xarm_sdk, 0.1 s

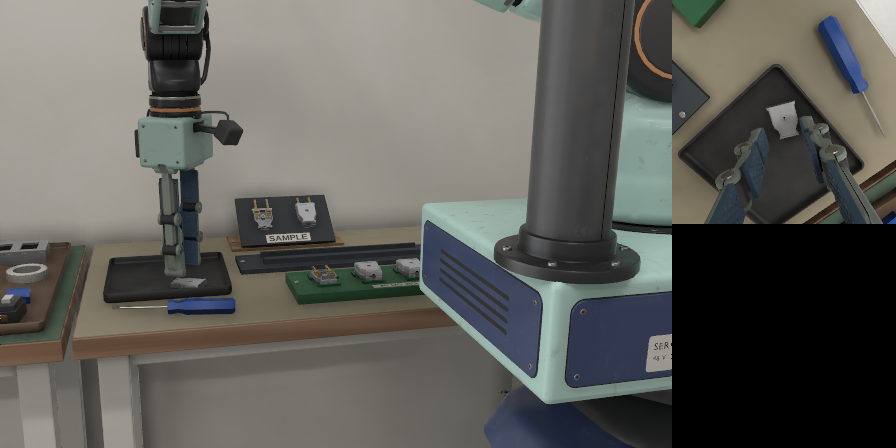R 470 350 897, 0 0 -100, -89 46 -1, 37. Base. Camera -486 393 1179, 94 -24 -25, -25 -97 1
arm.set_servo_cartesian([470.4, 350.4, 896.9, -179.6, -0.1, -117.3])
arm.set_gripper_position(228)
base.move(0.0, 0.0, 0.0)

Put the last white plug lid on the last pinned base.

arm.set_servo_cartesian([469.9, 350.8, 884.3, -179.5, 0.0, -117.3])
